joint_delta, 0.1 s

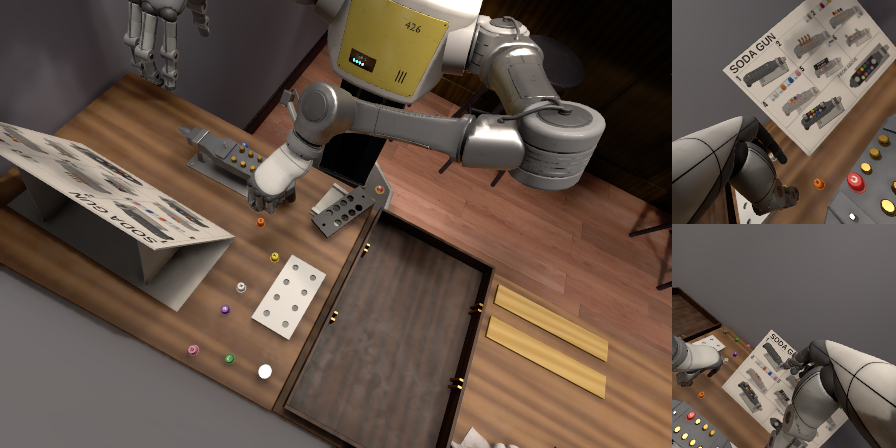R joints 90 81 -42 109 -91 98 -130, 514 -257 374, 0 0 -100, 100 0 0, 104, tips 9 -10 133, 25 112 135, 7 113 135, -11 113 131. L joints 105 36 -96 120 58 -63 97, 563 -97 133, -1 0 -100, -92 40 1, 21, tips 14 -25 134, 16 -77 135, 7 -47 78, -11 -44 70. Torso joints 654. Base. Camera 882 40 766, -46 1 -89, -34 92 19

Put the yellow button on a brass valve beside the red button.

R500501500500501500500500 L463517483457478514484499t500500500i500500500m500500502r500500501 B500500500
